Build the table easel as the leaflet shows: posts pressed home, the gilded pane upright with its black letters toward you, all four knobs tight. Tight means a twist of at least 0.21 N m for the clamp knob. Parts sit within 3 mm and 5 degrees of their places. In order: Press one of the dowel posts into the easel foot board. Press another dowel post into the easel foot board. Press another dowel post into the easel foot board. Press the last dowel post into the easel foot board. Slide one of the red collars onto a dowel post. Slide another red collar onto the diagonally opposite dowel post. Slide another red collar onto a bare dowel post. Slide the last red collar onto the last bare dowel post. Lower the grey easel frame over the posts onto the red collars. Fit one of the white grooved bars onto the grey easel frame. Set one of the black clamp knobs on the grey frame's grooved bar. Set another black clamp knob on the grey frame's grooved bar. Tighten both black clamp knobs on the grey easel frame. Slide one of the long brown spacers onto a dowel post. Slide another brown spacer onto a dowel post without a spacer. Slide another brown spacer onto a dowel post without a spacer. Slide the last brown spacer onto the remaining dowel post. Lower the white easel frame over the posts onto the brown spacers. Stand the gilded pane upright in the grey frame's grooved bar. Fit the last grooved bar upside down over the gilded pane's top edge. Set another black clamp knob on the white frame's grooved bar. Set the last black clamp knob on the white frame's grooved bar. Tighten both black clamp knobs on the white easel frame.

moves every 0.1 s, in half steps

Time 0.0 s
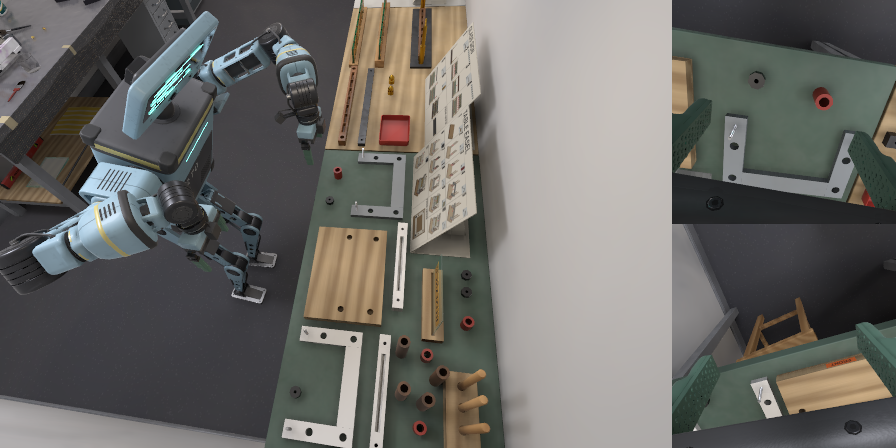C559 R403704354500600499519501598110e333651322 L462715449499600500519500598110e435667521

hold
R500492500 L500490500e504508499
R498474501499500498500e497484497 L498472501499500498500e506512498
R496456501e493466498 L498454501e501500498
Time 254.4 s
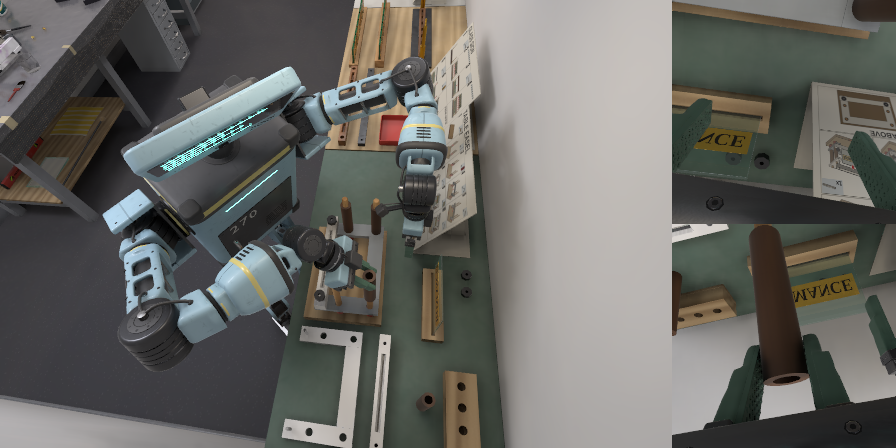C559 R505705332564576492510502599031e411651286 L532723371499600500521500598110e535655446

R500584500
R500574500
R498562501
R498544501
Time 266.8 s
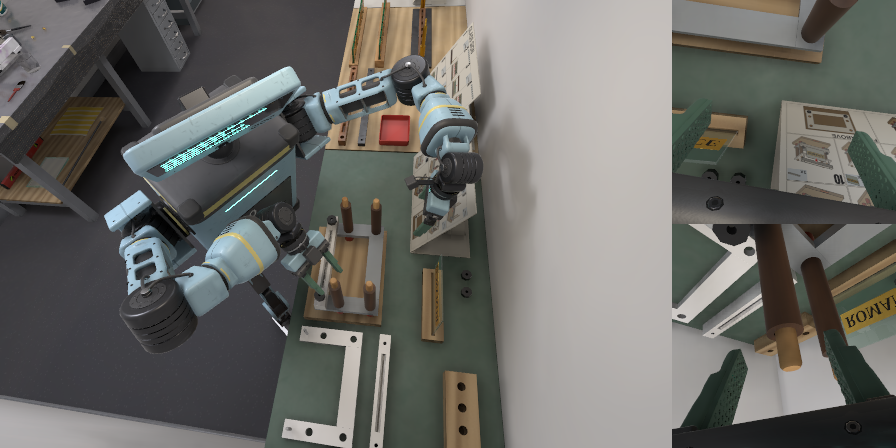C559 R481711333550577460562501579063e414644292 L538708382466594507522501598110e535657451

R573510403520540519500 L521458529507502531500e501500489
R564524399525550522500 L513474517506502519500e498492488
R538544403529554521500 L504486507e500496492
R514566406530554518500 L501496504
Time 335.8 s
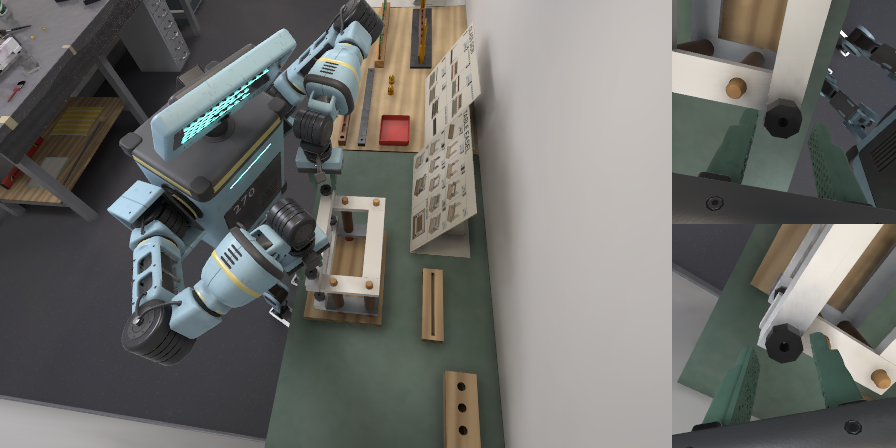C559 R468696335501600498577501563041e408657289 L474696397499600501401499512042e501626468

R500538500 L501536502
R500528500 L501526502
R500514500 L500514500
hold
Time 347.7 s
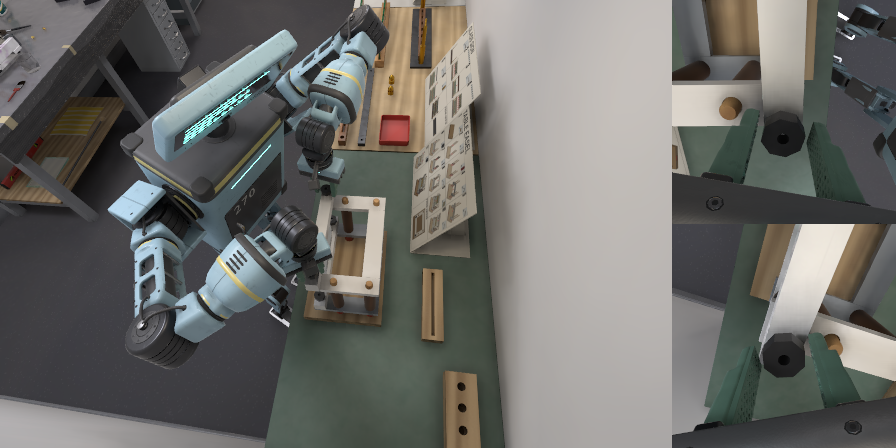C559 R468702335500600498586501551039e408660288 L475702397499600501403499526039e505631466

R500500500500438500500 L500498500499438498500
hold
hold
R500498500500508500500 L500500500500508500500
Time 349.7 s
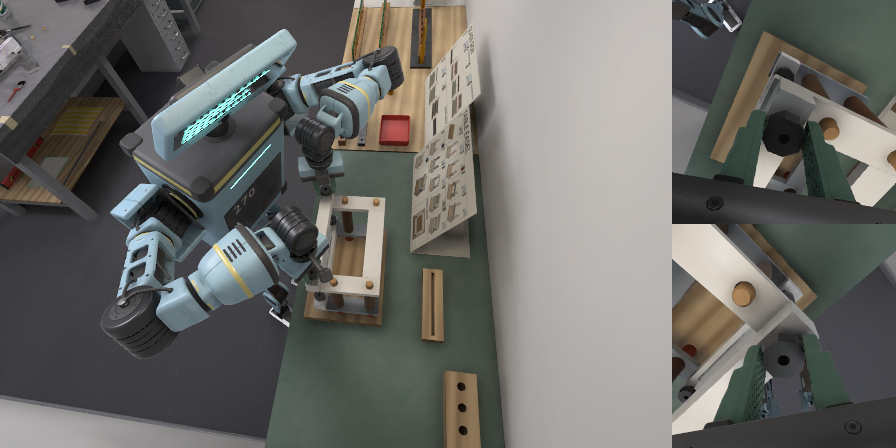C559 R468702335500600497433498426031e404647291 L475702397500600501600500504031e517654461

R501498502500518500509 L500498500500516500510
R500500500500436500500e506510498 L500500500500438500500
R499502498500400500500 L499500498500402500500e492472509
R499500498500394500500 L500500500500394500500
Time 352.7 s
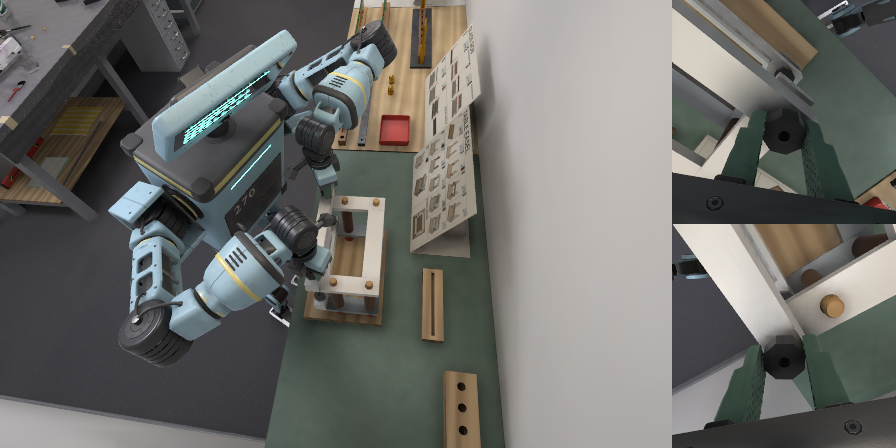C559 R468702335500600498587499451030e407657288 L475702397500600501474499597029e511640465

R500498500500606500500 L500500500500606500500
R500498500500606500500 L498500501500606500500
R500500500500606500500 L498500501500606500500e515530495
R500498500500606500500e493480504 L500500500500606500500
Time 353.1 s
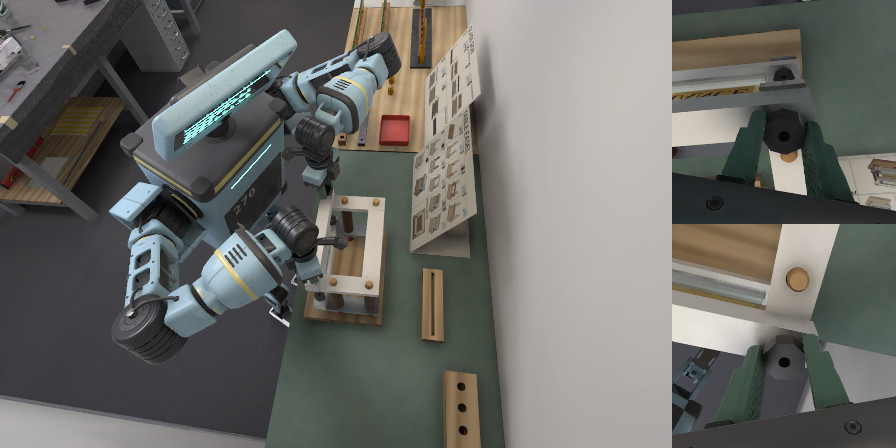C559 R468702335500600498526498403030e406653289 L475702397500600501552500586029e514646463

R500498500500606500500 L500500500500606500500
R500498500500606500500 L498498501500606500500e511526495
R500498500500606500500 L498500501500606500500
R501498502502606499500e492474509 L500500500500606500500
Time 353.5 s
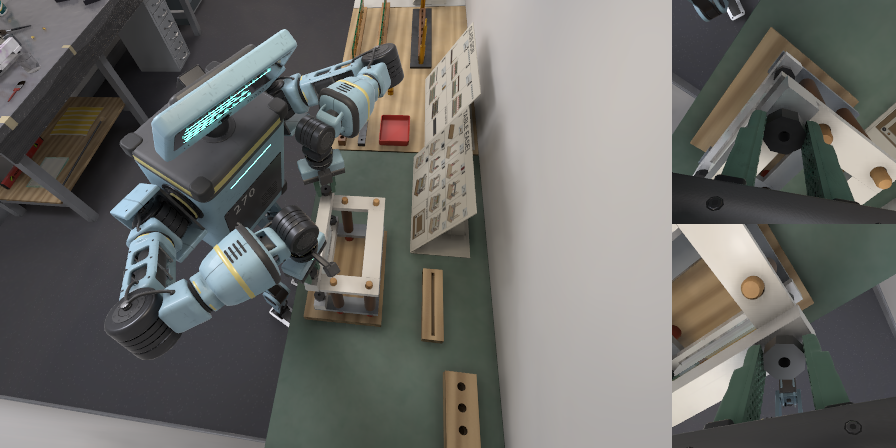C559 R468702335500600497448498414030e405649290 L475702397500600501598500522029e516653462

R501500502502592499514 L500500500500590500514
R499498502500518500509 L498500501500516500511
R500498500500438500500 L500500500500438500500e493478506
R499500498500400500500 L500500500500402500500
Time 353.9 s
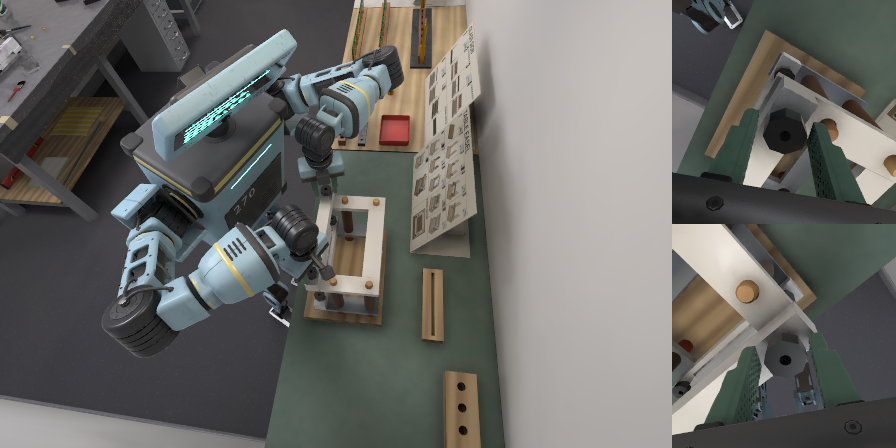C559 R468702335500600497444498417039e404647291 L474702397500600500598500517040e517654461

R499502498500394500500 L500500500500394500500
R498500501500394500500e503516495 L500500500500394500500e488468508
R500500500500394500500 L500500500500394500500
R500500500500394500500 L500498500500394500500e488470508
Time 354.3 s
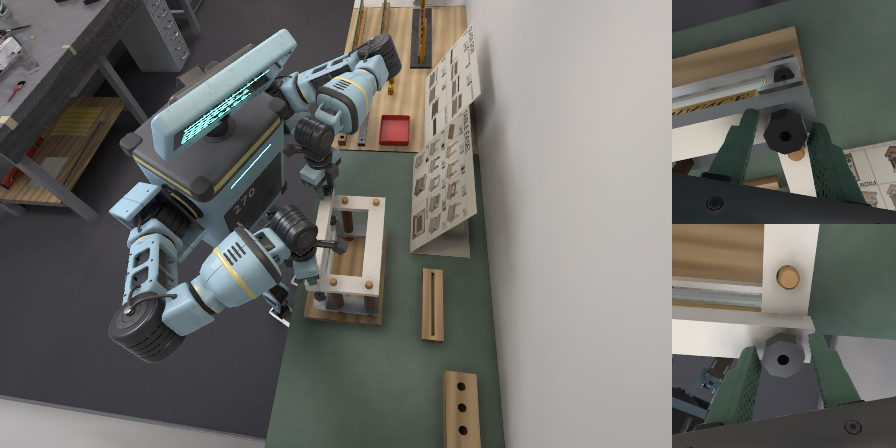C559 R468702335500600497531497405039e405651289 L474702397500600501547499588040e514647463

R500502500500394500500 L500500500500394500500
R500500500500394500500e503514497 L500498500500394500500e486464508
R500500500500394500500 L500500500500394500500
R500500500500394500500 L500500500500394500500e481466506
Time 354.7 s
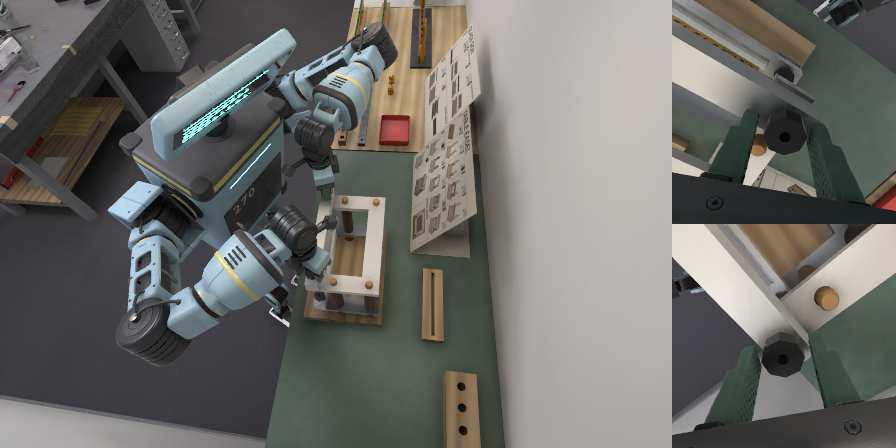C559 R468702335501600498590498456039e406655288 L474702397500600501469499595040e511640464

R500502500501394502500e505516496 L500500500500394500500
R500500500500394500500 L502498499498394501500
R500498500500394500500 L500498500498394499500
R498502501498394501500e506514498 L501502502500394500500e476466503
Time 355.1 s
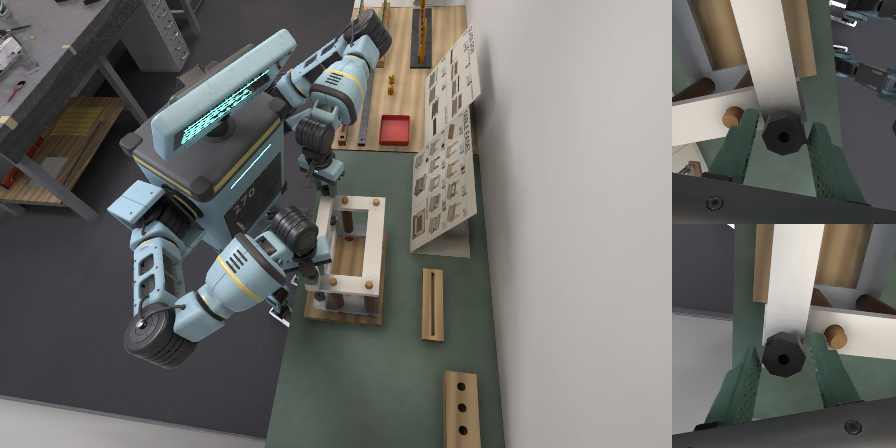C559 R468702335500600498597500524039e408659288 L475702397500600500415500552040e507633466

R500500500500402500460 L500500500500402500460
R500500500500438500500 L500498500500440500500
L500500500500480500500
hold
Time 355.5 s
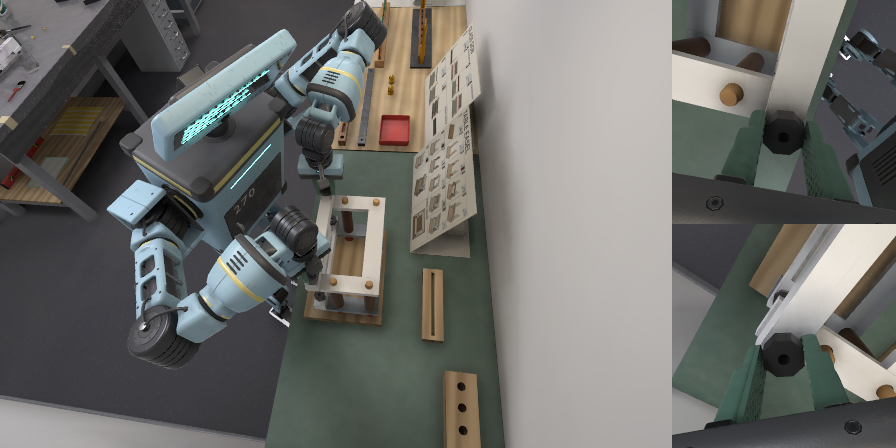C559 R468702335500600498575501566030e408661288 L475702397500600500400500508030e503629466

R500500500500508500500 L500500500500508500500
R500500500500544500500 L500500500500544500500
R500500500500584500500e494484502 L500500500500584500500e520528496
R500500500500604500500 L500500500500602500500
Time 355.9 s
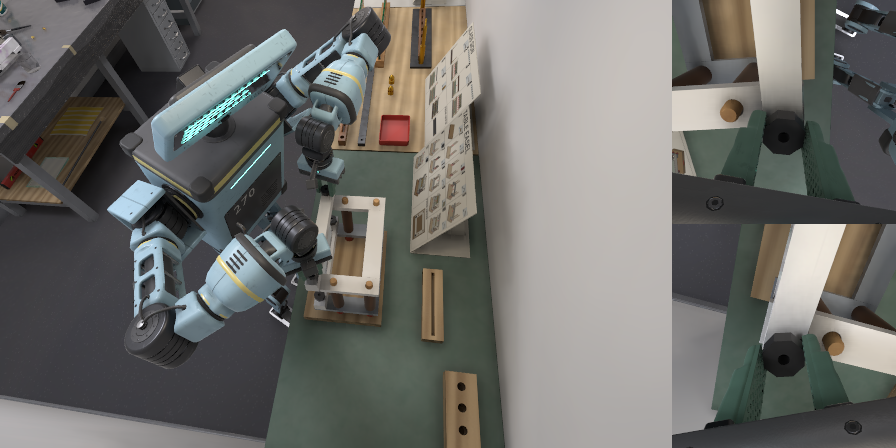C559 R468702335500600498596500529030e408660288 L475702397500600501413500548030e506632466

R500500500500606500500 L500500500500606500500e520530496
R500500500500606500500 L500500500500606500500
R500500500500606500500 L500500500500606500500
R500500500500606500500e493478504 L500500500500606500500e519532492
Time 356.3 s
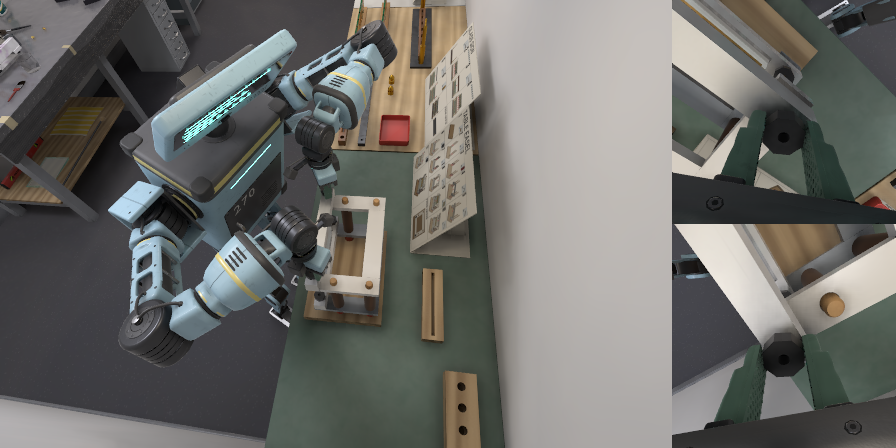C559 R468702335500600498587499451030e407657288 L475702397500600501474499597030e511640465

R502498499500606500500 L499500498500606500500
R500500500500606500500 L500500500500606500500
R501498502500606500500 L500500500500606500500e512528492
R501498502500606500500 L500500500500606500500
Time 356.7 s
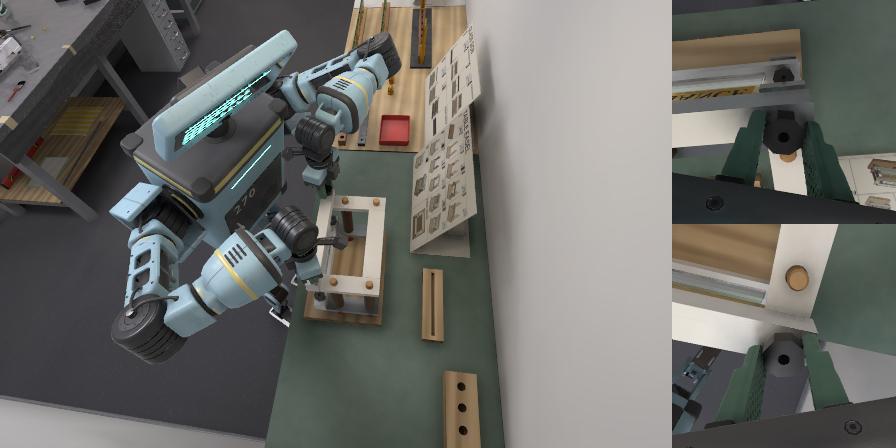C559 R468702335500600497526497403030e406653289 L475702397500600500552500586030e514647463

R501498502500606500500 L499500498500606500500
R501498502502606499500e493478506 L499500498500606500500e507524489
R501498502502606499500 L498500499500606500500
R501498502500606500500 L498500499500606500500
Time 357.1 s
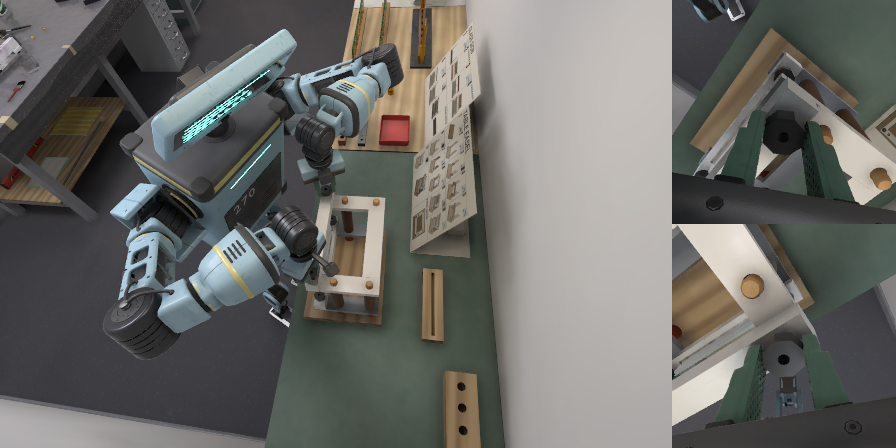C559 R468702335500600497457498410030e405648290 L474702397499600501595500532030e516653462

R501500502500592500515 L499500498500592500515
R501498502502518499510e497494503 L499500498500516500510e499498498
R500498500500438500500 L500500500500436500500
R499500498500400500500 L500500500500400500500
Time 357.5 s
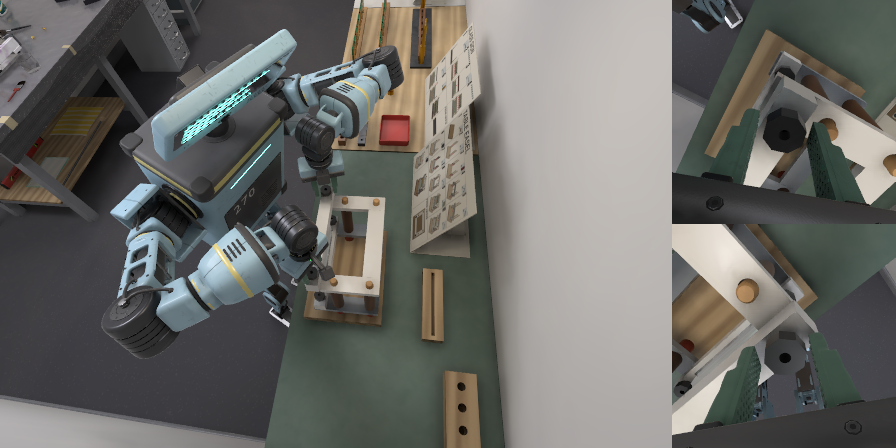C559 R468702335500600498452498412040e404647291 L474702397500600500596500528040e517654461

R499502498500394500500e504520493 L500500500500394500500e490470509
R500502500500394500500 L500500500500394500500
R498500501500394500500 L500500500500394500500
R500500500500394500500e505516494 L501500502500394500500e486470508
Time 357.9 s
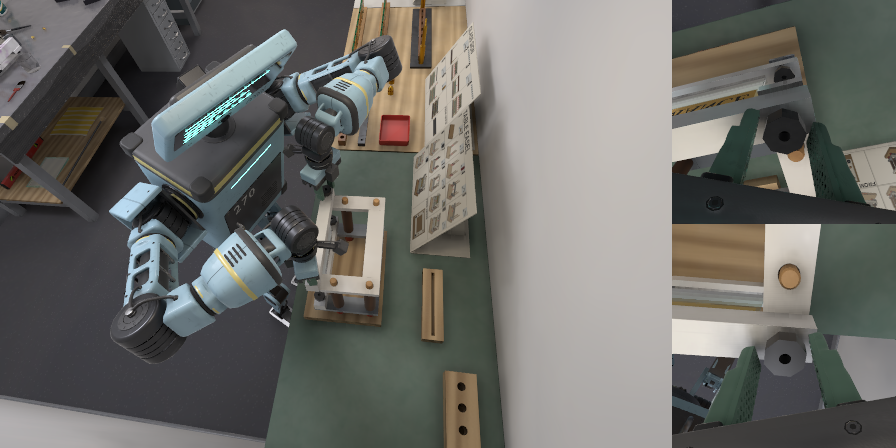C559 R468702335500600498530498405040e406652289 L475702397500600501547500588040e515648463

R500500500500394500500 L500498500500396500500
R500500500500394500500 L500498500500396500500e483466507
R499500498500394500500 L500500500500394500500
R500500500499394498500 L500500500500394500500e481466506
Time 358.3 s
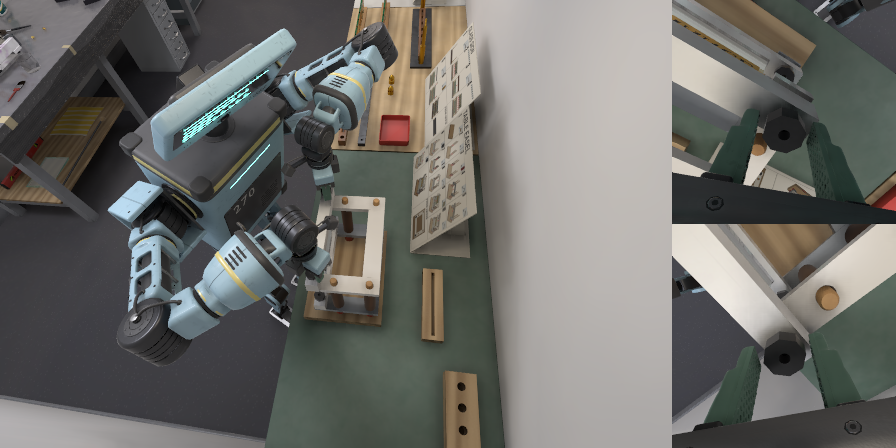C559 R468702335500600498590499456040e407656288 L474702397500600501469499595040e511641464

R500502500500394500500e503512497 L500502500500394500500
R500500500500394500500 L500498500500394500500
R500498500500394500500 L500498500498394501500
R500502500498394501500 L500502500500394500500e476466505
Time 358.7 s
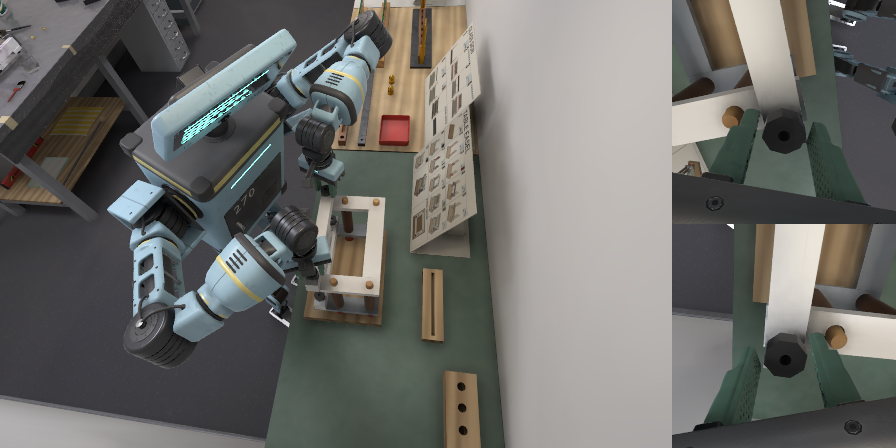C559 R468702335500600498594500534040e408659288 L475702397499600501410499544040e507634466

R500500500500402500460e504510499 L500500500500402500460
R500500500500438500500 L500498500499440498500
L500498500499480498500
hold
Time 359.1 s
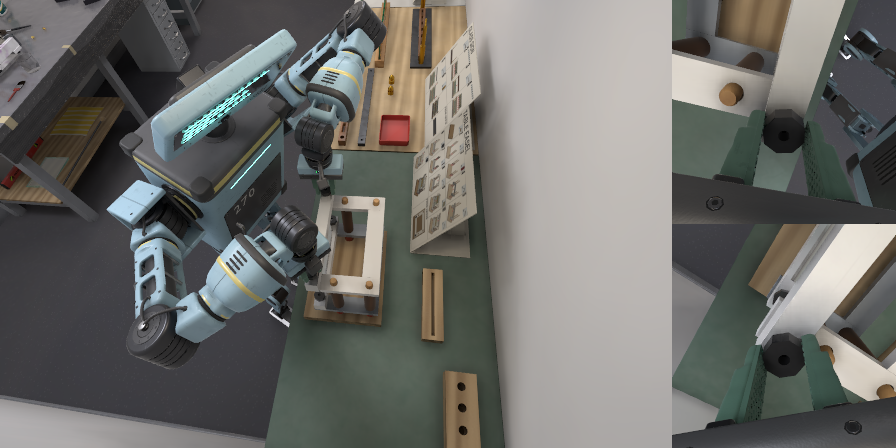C559 R468702335501600498575501566029e408661288 L474702397500600501400500508031e503629466

R500500500 L502500499500500500500
L500500500
hold
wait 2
R500500500500544500500 L500500500500544500500
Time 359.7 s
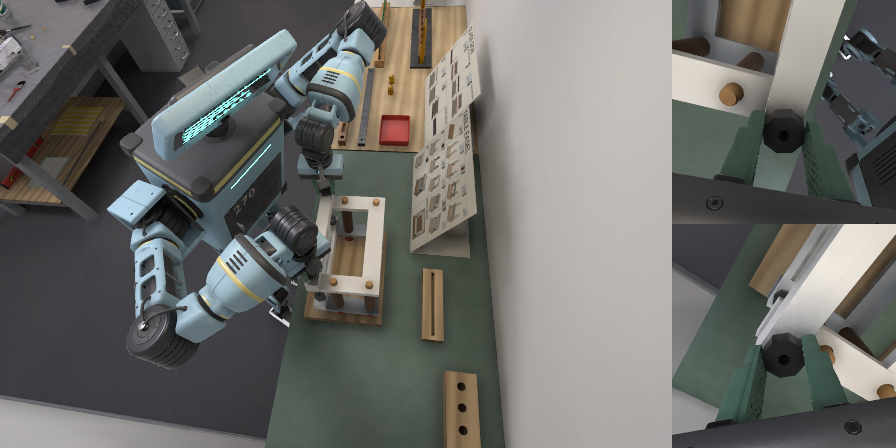C559 R468702335501600498575501566029e408661288 L474702397500600501400500508031e503629466

R500500500500588500500 L500500500500590500500
R500500500500604500500 L500500500500606500500e524534495
R500500500500606500500 L500500500500606500500
R500500500500606500500e495480504 L500500500500604500500
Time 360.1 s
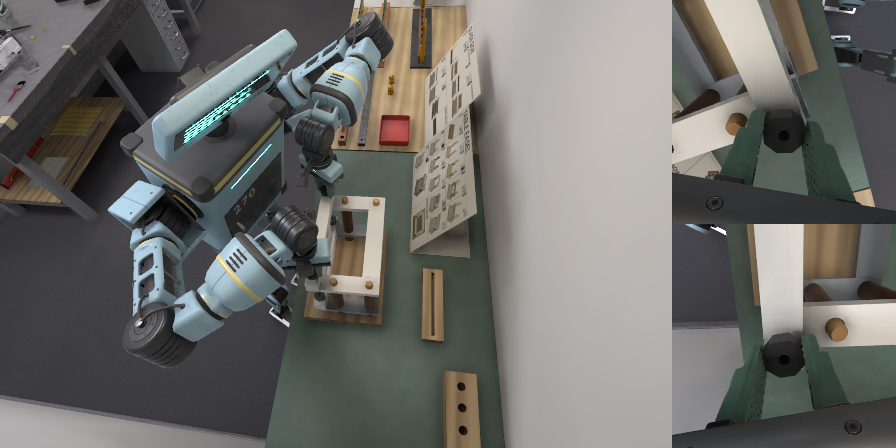C559 R468702335501600498600499499029e407658288 L474702397500600501431499573031e509636465

R500500500500606500500 L500500500500604500500
R500500500500606500500 L500500500500606500500e518530497
R500500500500606500500 L500500500500606500500
R500500500500606500500 L500500500500606500500e515530495
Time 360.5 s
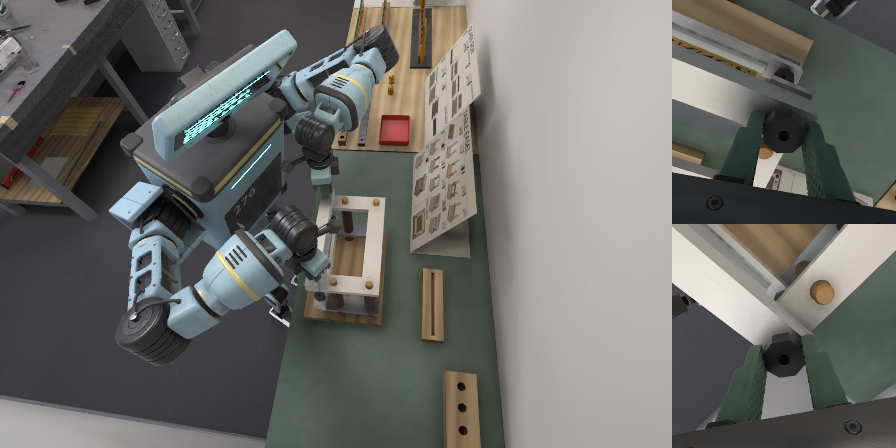C559 R468702335500600497576498435029e406655289 L475702397500600501494499600031e513643464

R500500500500606500500 L500500500500606500500
R500500500500606500500e493478504 L500500500500606500500e510528493
R500500500500606500500 L500500500500606500500
R500500500500606500500 L500500500500606500500
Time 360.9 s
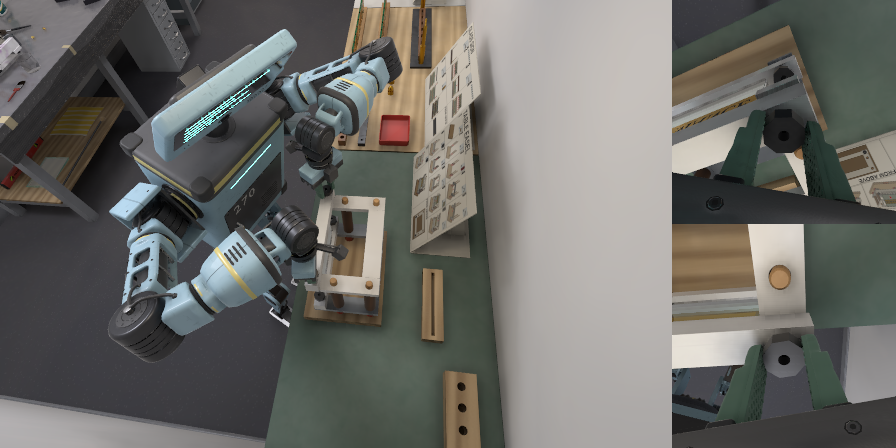C559 R468702335500600497506497400029e405650290 L475702397500600501568500574031e515650462

R501500502502606499500 L500500500500606500500e510528491
R501498502502606499500e491480505 L499500498500606500500
R501498502500592500514 L498500499500592500515
R501498502500518500511 L500500500500516500509
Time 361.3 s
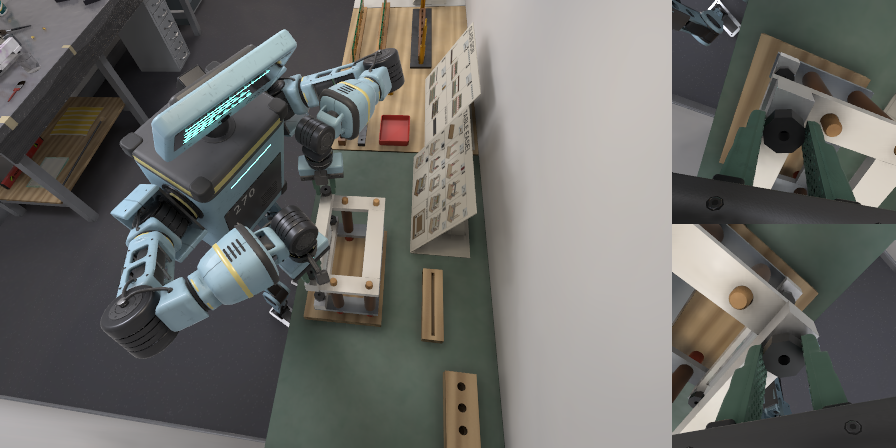C559 R468702335500600498433498426029e404647291 L475702397500600501600500504031e517656460

R500500500500438500500 L500500500500436500500e495482506
R499502498500400500500e504520493 L500500500500400500500
R500500500500394500500 L500498500500394500500
R500498500500394500500e503514495 L500498500500394500500
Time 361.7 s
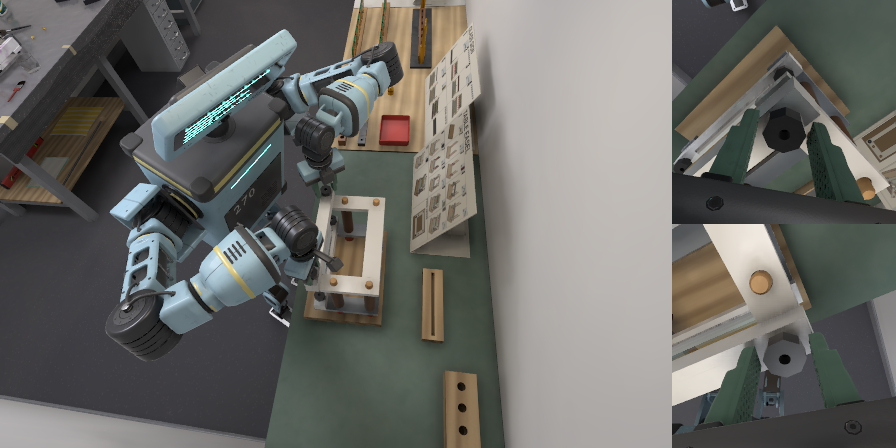C559 R468702335500600497481497402040e405650290 L474702397500600500584500555040e516651462

R500502500500394500500 L500502500500394500500
R500500500500394500500 L500500500500396500500e485466506
R500500500500394500500 L500500500500396500500
R499500498500394500500e503516495 L500500500500394500500
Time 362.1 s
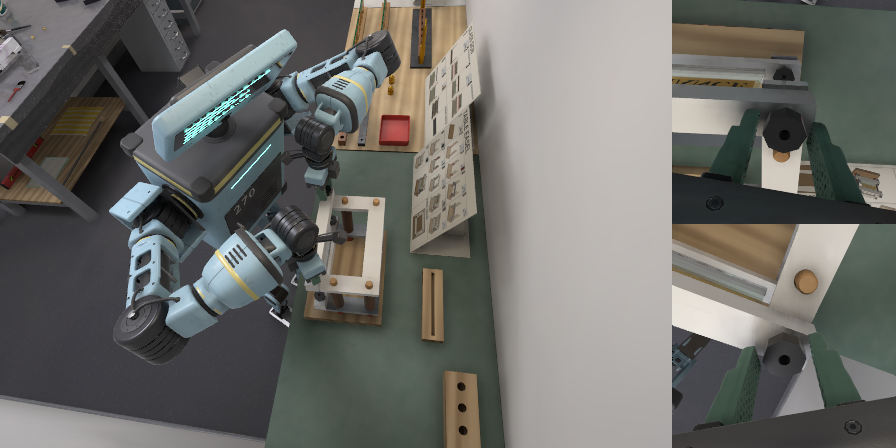C559 R468702335500600498557498418040e406654289 L475702397500600501519499598040e513644463

R499502498500394500500 L500500500500394500500
R500500500500394500500 L500498500500394500500e482464510
R498500501500394500500 L500498500498394501500
R500500500500394500500 L500498500498394501500
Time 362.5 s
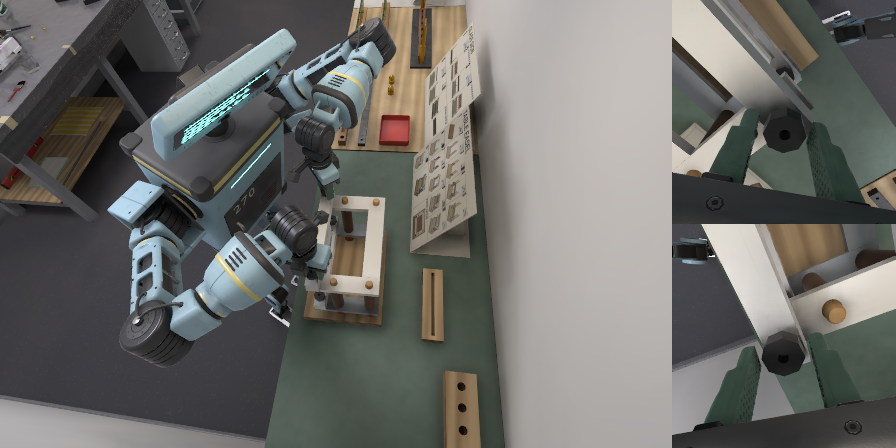C559 R468701335501600498599499485040e407658288 L475702397500600501442499582040e509637465

R500504500500394500500e506512498 L500502500500394500500e478466504
R500500500500394500500 L500500500500394500500
R500498500498402501460 L500500500500402500460
R500498500498438501500 L500500500500440500500e484478503
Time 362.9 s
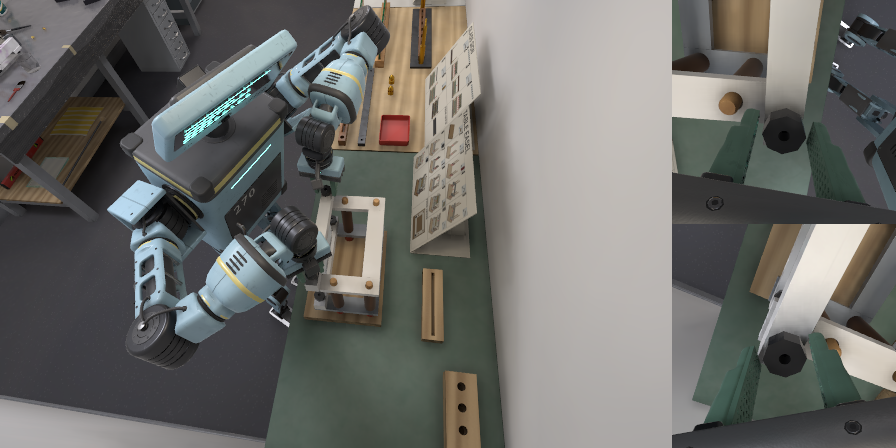C559 R468702335501600498586501551040e408661288 L474702397499600500403499525040e505631466

R500500500500478500500 L500500500500480500500
hold
R500500500500508500500 L500500500500508500500
R500500500500546500500 L500500500500544500500
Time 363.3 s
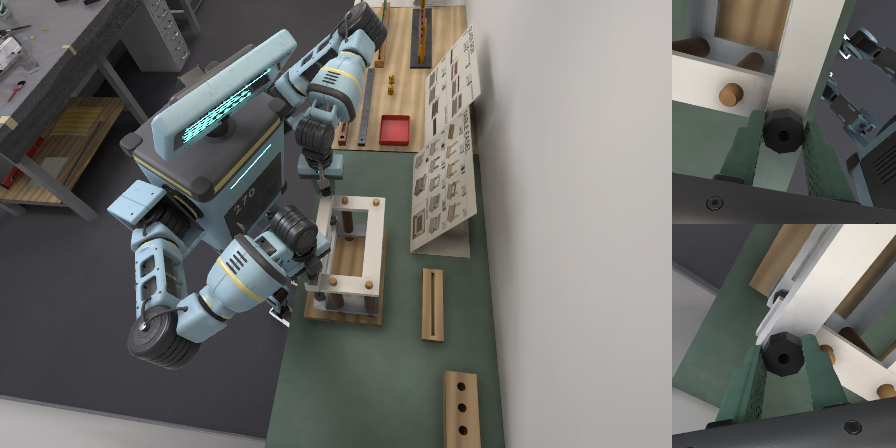C559 R468702335501600497576501565029e408661287 L474702397500600501401499510031e504629466

R500500500500586500500e494484502 L500500500500584500500
R500500500500602500500 L500500500500602500500
R500500500500606500500 L500500500500606500500e520530496
R500500500500606500500 L500500500500606500500
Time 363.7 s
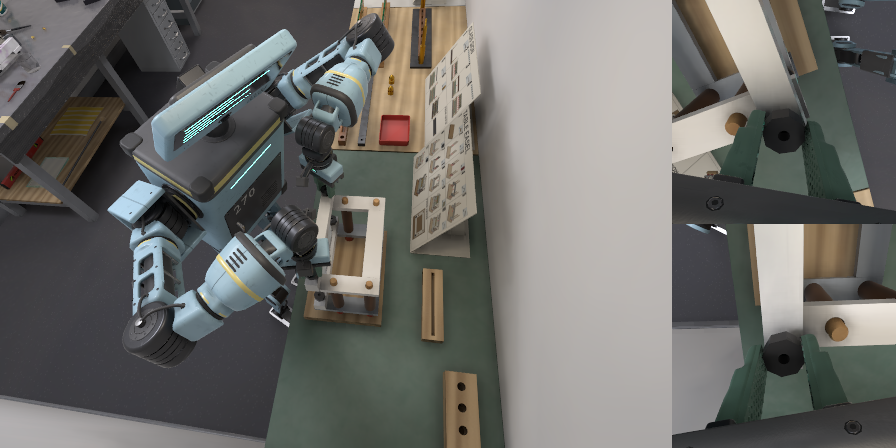C559 R468702335500600497600500499029e407658288 L474702397500600501431499572031e509636465

R500500500500606500500 L500500500500606500500
R500500500500606500500 L500498500500606500500e516532491
R500500500500606500500 L500498500500606500500
R500500500500606500500e493478504 L499500498500606500500e515530494
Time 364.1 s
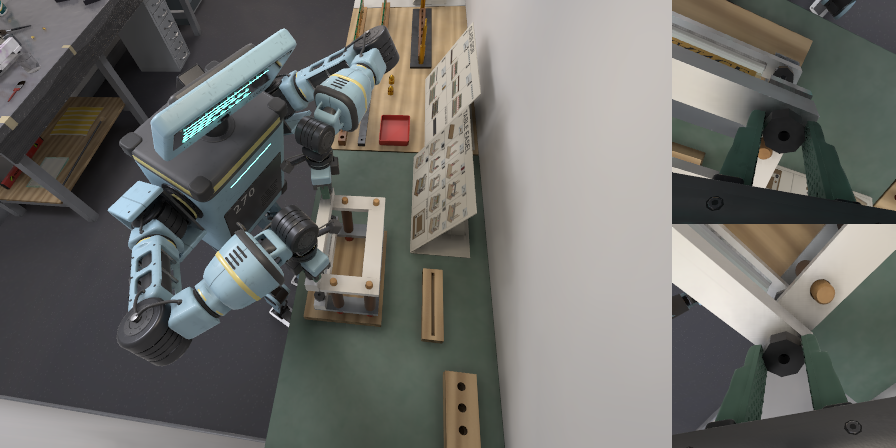C559 R468702335500600498569498428029e407655289 L475702397500600501504499600031e513644464

R500500500499606498500 L499500498500606500500
R500500500499606498500 L500498500500606500500e513528494
R500500500500606500500 L500498500500606500500
R500500500500606500500e496478507 L499500498500606500500e510528493
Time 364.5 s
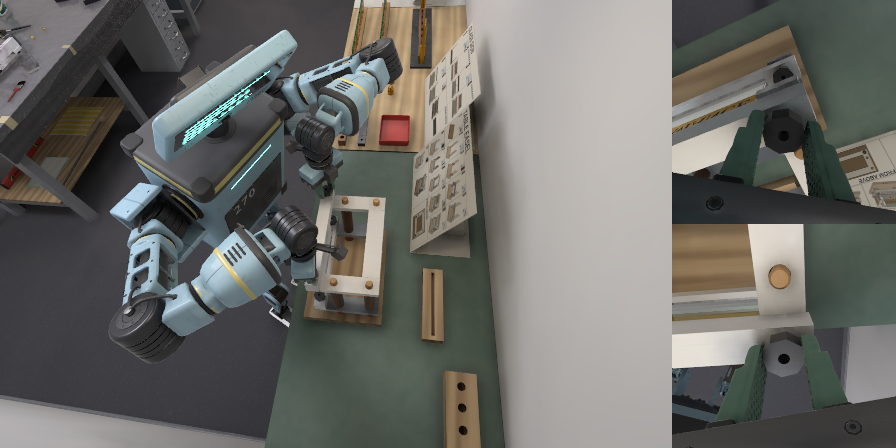C559 R468702335500600497496497400029e405651289 L475702397500600501575499566031e516650462

R502500501500606500500 L499498498500606500500
R501500502502606499500 L500498500500606500500
R501500502502592499514 L500500500500590500514e508524493
R501498502500516500511e501496502 L498500499500516500509
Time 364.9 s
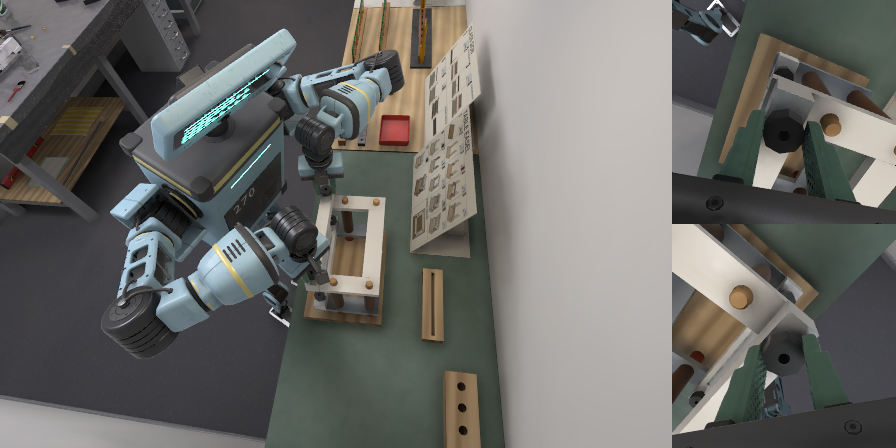C559 R468702335500600498428499431037e404647291 L475702397500600501600500497034e517656460

R500500500500436500500 L498500501500438500500
R499500498500400500500e503514495 L500500500500402500500e493472512
R499502498500394500500 L502502499501394502500
R500498500500394500500 L500500500500394500500e490470509
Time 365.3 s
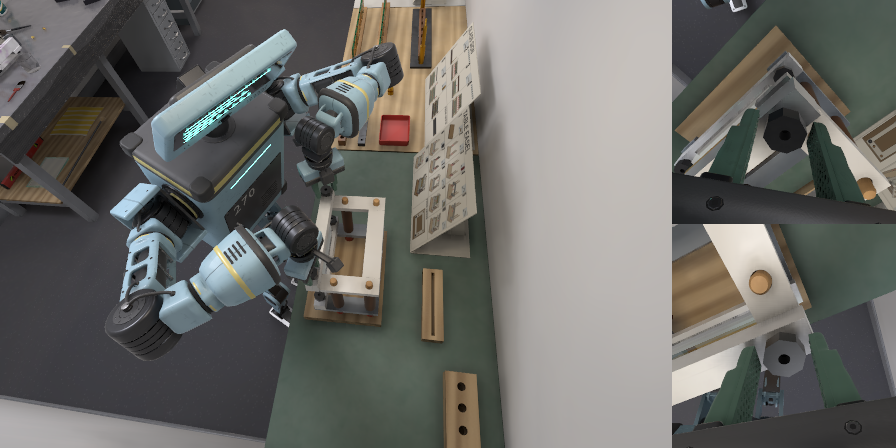C559 R468702335500600498481498402040e405650290 L475702397500600501584500555040e516651462

R500500500500394500500 L500498500500394500500
R500502500500394500500e505516496 L500500500500394500500e489468512
R500500500500394500500 L500500500500394500500
R500500500500394500500 L500500500500394500500
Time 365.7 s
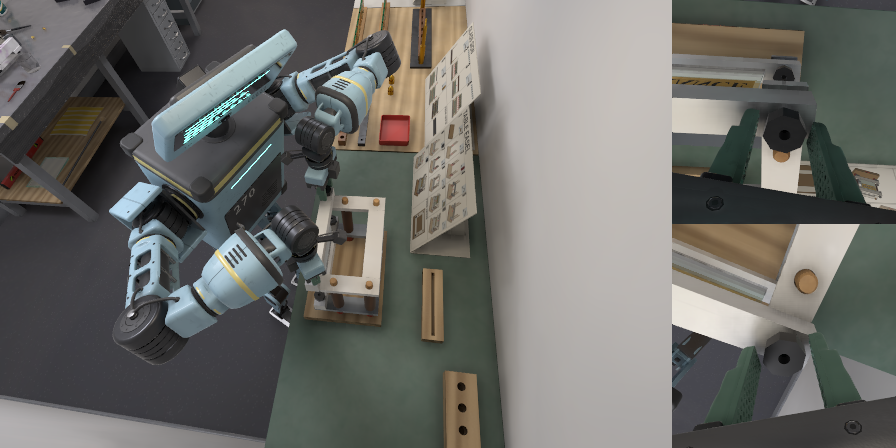C559 R468702335500600498558498418040e406654289 L475702397500600501519499598040e513645463

R499502498500396500500e505518496 L500500500500394500500e486468508
R500500500500396500500 L500500500500394500500
R498500501500394500500 L500498500500394500500e481466508
R500502500500394500500 L500500500500394500500
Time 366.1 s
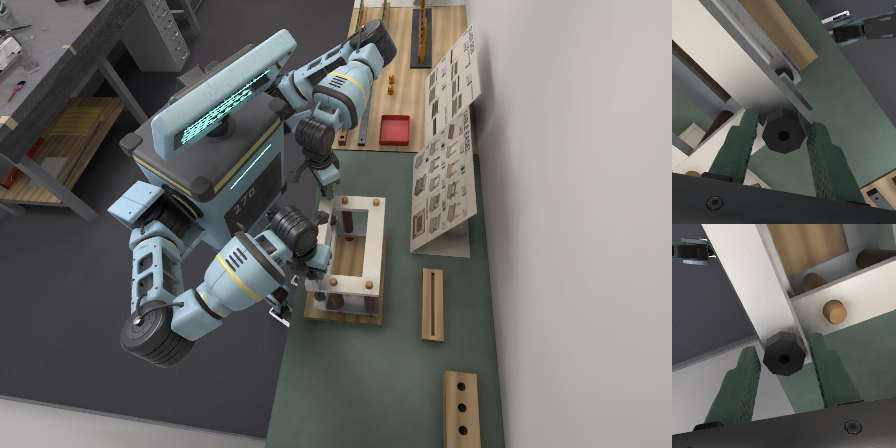C559 R468702335500600498599499484040e407658288 L474702397499600501442499582040e510638465

R500500500500394500500e504510499 L500500500499394498500e477464507
R500500500500394500500 L500500500499396498500
R500500500500400500460 L500498500500402500460e476466505
R500500500500438500500 L500498500498438501500
